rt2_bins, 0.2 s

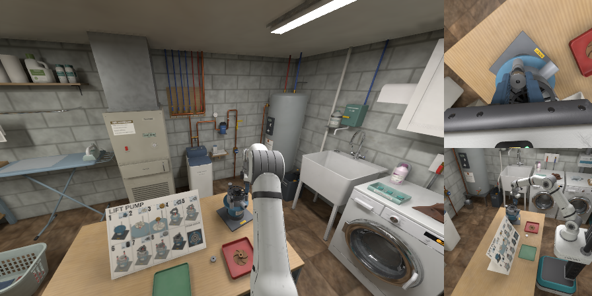R 647 -248 208, 0 0 -100, -88 47 0, 24. Base. Camera 12 121 780, 87 -29 -39, -32 -95 0

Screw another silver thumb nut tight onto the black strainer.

0 128 128 128 127 129 43 255 128 128 128
